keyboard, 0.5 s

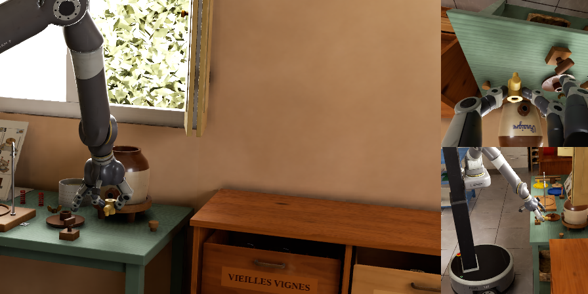R -297 488 1755, 4 86 51, -99 -3 13, 22, tips 0 -23 175, 30 97 176, 0 22 177, -30 95 176. Camera 1320, 1 17 99, 100 -6 0

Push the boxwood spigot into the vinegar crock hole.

> a40 f4 w54 i1 e5 x15
